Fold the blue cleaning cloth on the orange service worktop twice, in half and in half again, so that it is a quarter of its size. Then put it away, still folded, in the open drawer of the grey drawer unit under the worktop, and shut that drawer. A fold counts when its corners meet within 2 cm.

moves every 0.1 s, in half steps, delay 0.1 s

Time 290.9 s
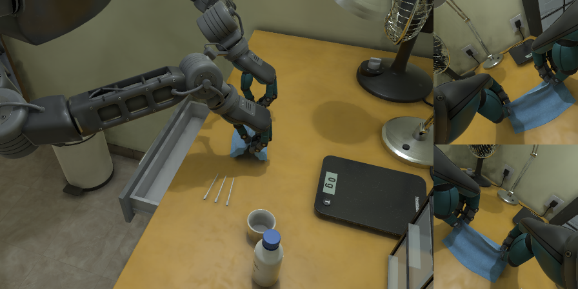C545 R521652405502599510599499489000t515541623i521554625m504555624r487551622e409615374 L525653434500599489403503524000t516459622i521444624m504443624r488446622e499631534

R487460503501506504500 L496460501501508504500
R478468505501508506500 L487468503503510507500
R468476507502510509500 L478476505502510509500
R460484511504512511500 L471486508504510511500
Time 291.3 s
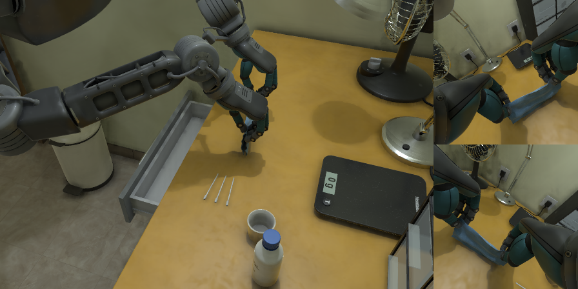C545 R517645405500599511599502484000t515541623i521554625m504555624r487551622e409612373 L523646434496599490405499530000t516459622i521444624m504443624r488446622e500628534

R458490513505510514500 L469490509505510514500
R460496513505508514500e490488491 L469496509505508514500
R463500510503506513500 L470500507503508513500
R470502507504506511500 L476502507504506511500
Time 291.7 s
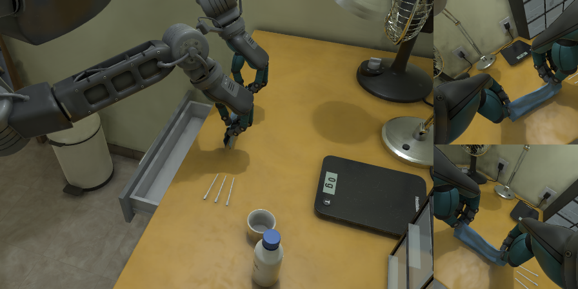C545 R508643408492599514597511477000t515541623i521554625m504555624r487551622e406610371 L517644436487599493407490535000t516459622i521444624m504443624r488446622e500628534

R480500506502504509500 L485502505503504507500
R491500502 L493500503501502504500
Le503494503
hold
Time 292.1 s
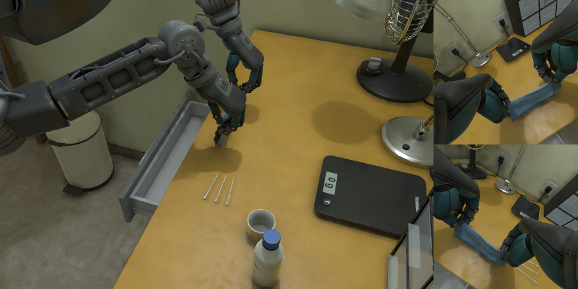C545 R505643409488598515596516475000t515541623i521554625m504555624r487551622e405609370 L513644437482598495409485538000t516459622i521444624m504443624r488446622e500629534

hold
hold
hold
hold
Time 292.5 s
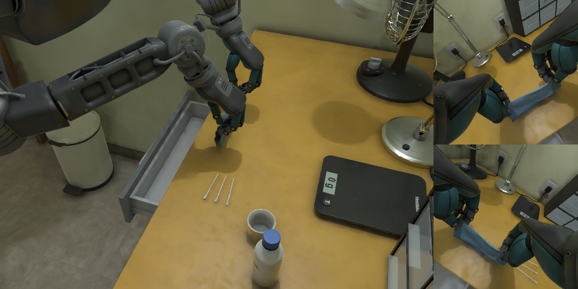C545 R505643409487598515596516475000t515541623i521554625m504555624r487551622e405609370 L513644437482598495409485538000t516459622i521444624m504443624r488446622e500628534

hold
hold
hold
hold
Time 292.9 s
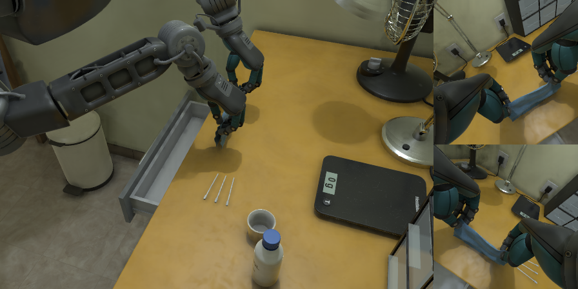C545 R505643409487598515596516475000t515541623i521554625m504555624r487551622e405609370 L513644437482598495409485538000t516459622i521444624m504443624r488446622e500628534

hold
hold
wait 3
R502504499 L502504499
R507508497 L507508497
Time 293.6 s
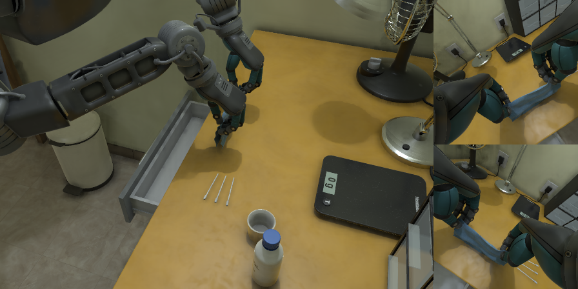C545 R505643409488598515596516475000t515541623i521554625m504555624r487551622e405609370 L513644437482598495409485538000t516459622i521444624m504443624r488446622e500628534

R514516495 L514516495
R520520492 L522520493
R529522490 L529522490
R533522489 L533522489
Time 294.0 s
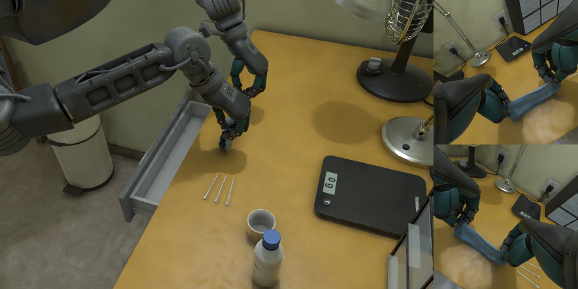C545 R508646408487598515596516475000t515541623i521554625m504555624r487551622e407610371 L517648436482598495409485538000t516459622i521444624m504443624r488446622e500629534

R536524488 L536522488
R538526486 L538524488
R538528486499500498500 L538526486499500498500
R538528486 L538526486
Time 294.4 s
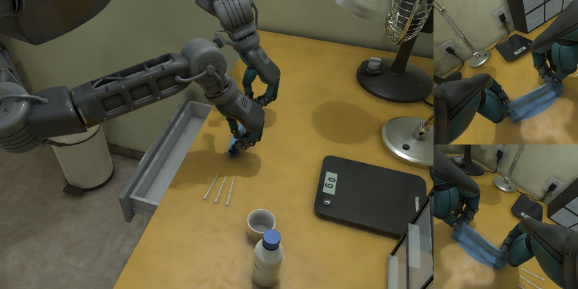C545 R516651405487598515596516475000t515541623i521554625m504555624r487551622e411612374 L524653433482598495409485538000t516459622i521444624m504443624r488446622e500629533

R536528488499500496500 L536528488499500496500
R534526487 L536528488499498496500
R529524490499500496500 L531526491497500495500
R525522491497500493500 L525520491497500495500
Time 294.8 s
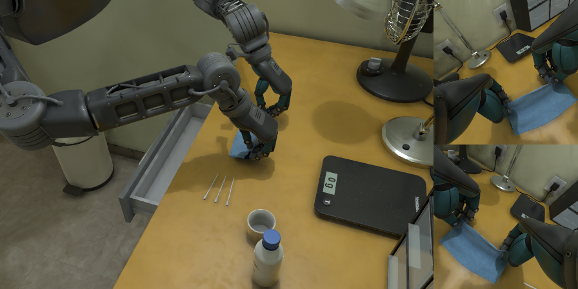C545 R523657402489598515596514475000t515541623i521554625m504555624r487551622e416614378 L532658431484599494408487538000t516459622i521444624m504443624r488446622e499629531

R520516494 L518516494499500496500
R512510495 L512510495499500496500
R507504497 L507504497
hold
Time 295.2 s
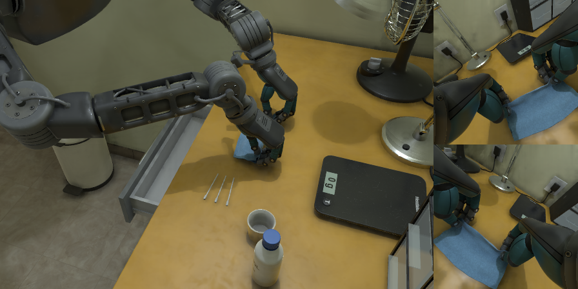C545 R527660401492599514596511475000t515541623i521554625m504555624r487551622e418615380 L536661429487599493408491538000t516459622i521444624m504443624r488446622e499629530

hold
hold
R500500498501500504500 L500500498501500506500
R502500499504500511500 L502500499504500511500
R507498497508500518500 L505500497508500520500
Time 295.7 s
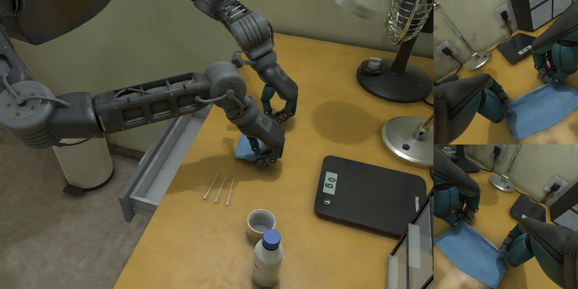C545 R527660401491599514596512475000t515541623i521554625m504555624r487551622e418615380 L536661430486599493408489538000t516459622i521444624m504443624r488446622e499629530

R509498498509500525500 L507500497511500525500
R509500498510500529500 L509498498510500529500
R507502497510500529500 L507500497510500529500
R507502497510500529500 L507500497510500529500
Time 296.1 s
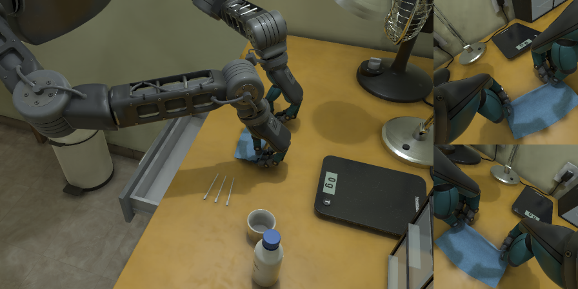C545 R528660401475595520593529477000t515541623i521554625m504555624r487551622e427612386 L536661429469595500411472537000t516459622i521444624m504443624r488446622e499626524

R507500497510500529500 L505502497510500529500
R504500499507500522500 L504500499507500522500
R502500499505500515500 L504500499505500515500
R500502498502500509500
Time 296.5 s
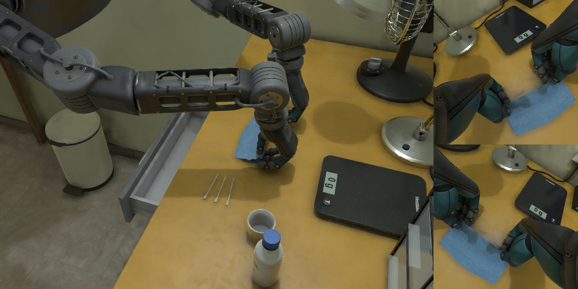C545 R528660401457587526585548479000t515541623i521554625m504555624r487551622e437607397 L537661429451587505419453534000t516459622i521444624m504443624r488446622e498619515

R500500500 L500500500501500502500
R500500500
L500500500
Ri500496499
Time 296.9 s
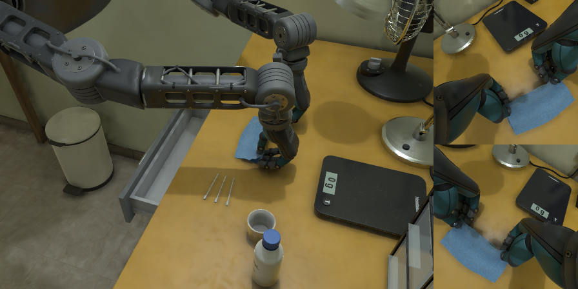C545 R528660401454585527583552480000t515541623i521554625m504555624r487551622e440605400 L537661429448585507421449534000t516459622i521444624m504443624r488446622e497618513

Rt500500499i500501500m500504501r500505500 Lt500502501i500498501m500497501r500495500
Rt500489501i500511501m500512501r500514501 Lt499512502i500490501m500490501r500489500
Rt500481502i500517501m500513501r500518500 Lt499519502i500485501m500486501r500486500
Rt500482502m500513500r501512499 Lt500517502i500487501m500488501
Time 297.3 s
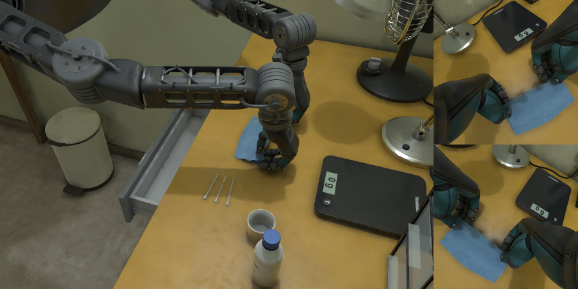C545 R528660401454585527583552480011t515536623i521560625m504562625r487560622e440605400 L537661429449585507421449534012t515465623i521438625m504437625r488439622e497618513

Ri500508500r500509499 Lr500491500
Ri500504500m500507501r500505500 Lt500504500m500497500
Lm500497500
Ri500503500m499506501
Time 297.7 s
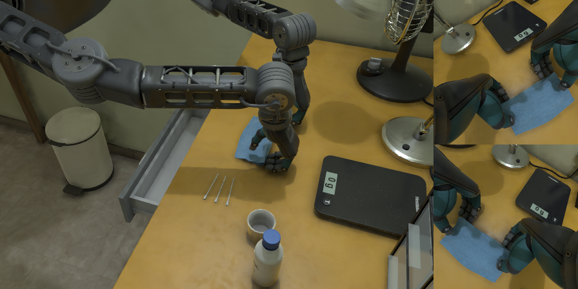C545 R528660401454585527583551480034t515521624i521571625m504569624r487571621e440605400 L537661429449585507420450534034t515478624i521428626m504429625r488428622e497618513

Rr500502500
Rm499506501 Lm500497501
R500500500m500506502 L500498500
R502496499499500498500m500506502 L502492499499500498500
R504488499497500493500m500506502 L504484499497500493500m499497501
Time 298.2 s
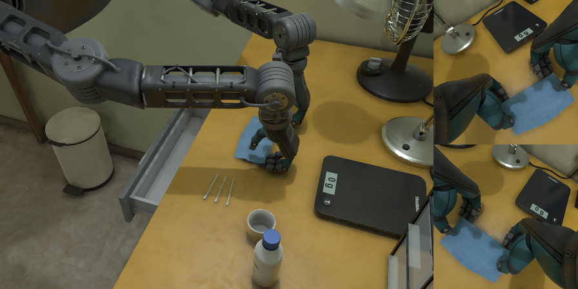C545 R528660401454585527583551480036t515521624i521573625m504571624r487573621e440605400 L537661429449586507420450534035t515479624i521428626m504428625r488427622e497618513

R505480497497500487500i500499500 L504478499495500486500m499500500
R502470499494500480500m500499500e463502448 L502472499492500480500m500501500e513506530
R498466500490500473500m500496499 L498468500492500473500
R493464503488500471500r500499500 L495464503490500471500
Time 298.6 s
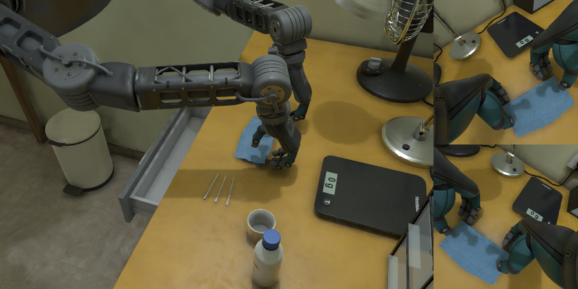C545 R529656400462589525588543478039t515521624i521573625m504577626r487573621e436606394 L538657429457590504416458535036t515479624i521428626m503427626r488427622e499619517

R493468503490500471500 L491468502490500471500
R495474503493500476500 L493474503491500475500
R496484501496500483500 L496482501493500484500
R498492501
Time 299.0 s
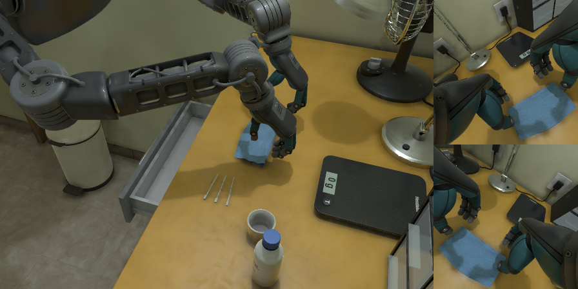C545 R529649400481597517594523476037t515521624i521573625m504573625r487573621e426607383 L537651429476597497410478537036t515479624i521428626m504427626r488427622e501621524

L500498500500500498500
hold
L500500500500500500500
Rt500499500i500501500r500501500 L501500502t500501500i500499500r500499500
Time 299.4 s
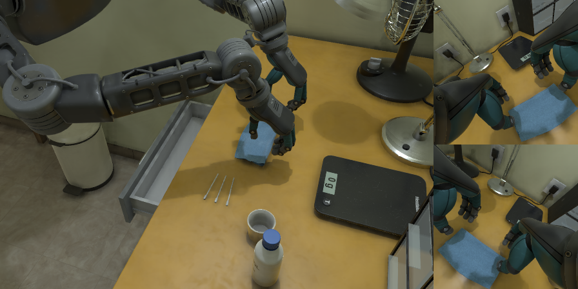C545 R529648401484597517595520476037t515521624i521573625m504573625r487572621e424608382 L538649429479598496409482537036t515479624i521428626m504427626r488427622e501622525

R499500504499494498500 L506494510
R498498508499484498500 L512488519
R494498515497470497500 L524478537
R493500521495460495500 L533472551
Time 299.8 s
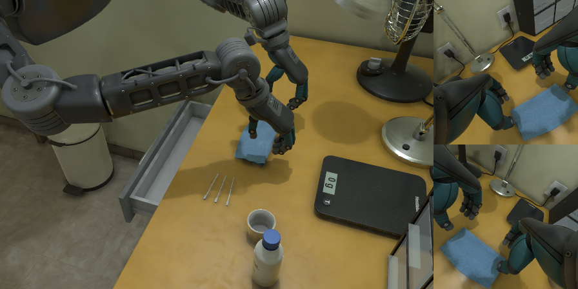C545 R528648401484598515597518483038t515520624i521573625m504573625r487573621e423608382 L539648431479598496409482538037t515480624i521427626m504427626r488427622e502621528

R492500525494452492500 L538468558501496496500
R492500527494448492500 L534472555502490492500
R492500525496446493500 L531478551505484487500
R493500523497446493500e501502502 L528484546508480483500
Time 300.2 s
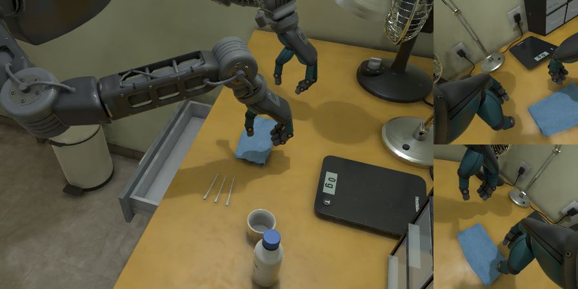C545 R527648406485599506598514512038t515520624i521573625m504573625r487573621e422609381 L546642442482598496407484534037t515480624i521427626m504427626r488427622e504620535

R495502521500446492500e505500503 L525486541509478480500
R497504522502444492500 L525488541507476479500
R499506522504444493500 L523490540507476479500
R499504522504444493500 L523490540507476479500e506490518
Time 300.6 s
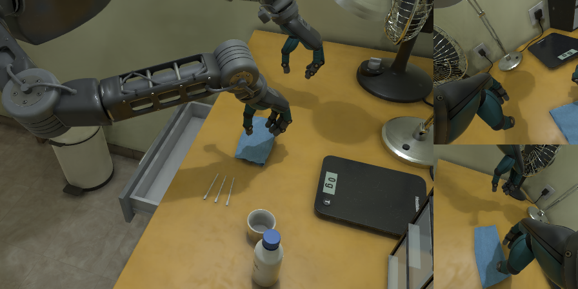C545 R526649410490599500587509549038t515520624i521573625m504573625r487573621e423610382 L552639451495600499402496519037t515480624i521427626m504427626r488427622e506619540

R499506520504444493500 L524490537509476480500
R498506518502444492500 L523492534508478481500
R498506518502448492500 L514494526506484485500
R498504516502452492500 L508496516504490491500
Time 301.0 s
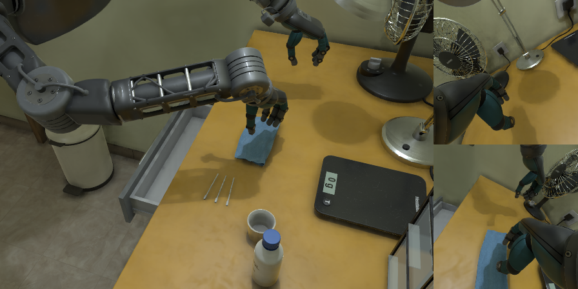C545 R526650415496600499561503579038t515520624i521573625m504573625r487573621e427612387 L558637459510599505400509503037t515480624i521427626m504427626r488427622e507618543

R501504515503462495500 L504498507
R500500508503476497500 L503498503500498498500
R500500502500488498500
hold
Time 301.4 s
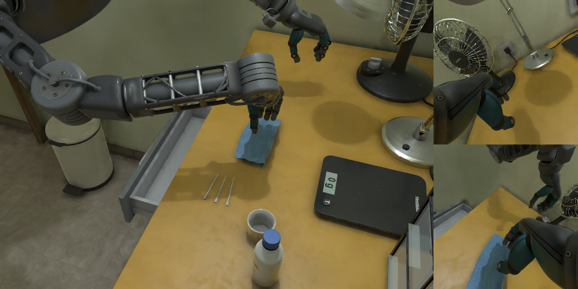C545 R526650417500600501538499593038t515520624i521573625m504573625r487573621e432611391 L559637461514599507401514498037t515480624i521427626m504427626r488427622e507617543

hold
hold
R500510500
R500522500500500502500
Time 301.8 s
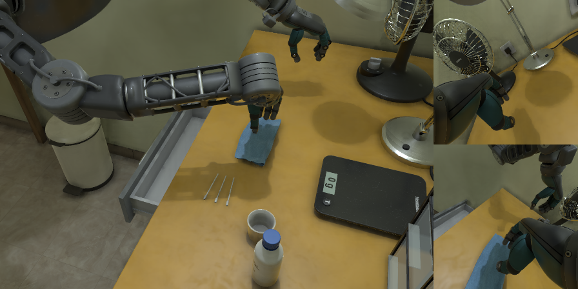C545 R526651417500600500536499593038t515520624i521573625m504573625r487573621e432611392 L559637461514599507401514498037t515480624i521427626m504427626r488427622e507617544

R498538500
R498544500498498500500
R498542500
R500534500
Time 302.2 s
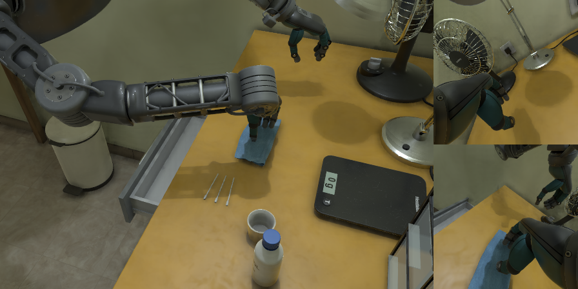C545 R526658417500600500535500594038t515520624i521573625m504573625r487573621e432614393 L559637461514599507401514498037t515480624i521427626m504427626r488427622e507617544

R500524500
R500514500
hold
Rm500501500
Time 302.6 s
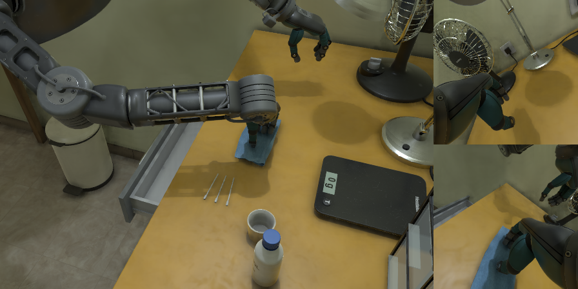C545 R526662417500600500535500594038t515520624i521573625m504573625r487573621e432616393 L559637461514599507401514498037t515480624i521427626m504427626r488427622e507617544

hold
Rt500501500
Rt500505500i500495500m500496500r500495500
R500506500
Rt500505500i500495500m500495500r500495500
Rt500505500i500495500m500495500r500495500
Ri500495500m500495500r500495500
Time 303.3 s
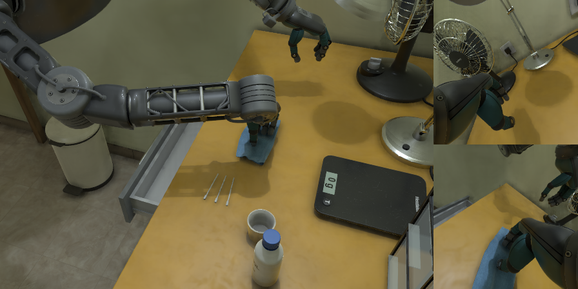C545 R526662417500600500535500594030t515524625i521569625m504569625r487569621e432616394 L559637461514599507401514498037t515480624i521427626m504427626r488427622e507617544

Rt500505500i500495500m500495500r500495500
Rt500505500i500495500m500495500r500495500
Rt500505500i500495500m500495500r500495500
Rt500505500i500495500m500495500r500495500
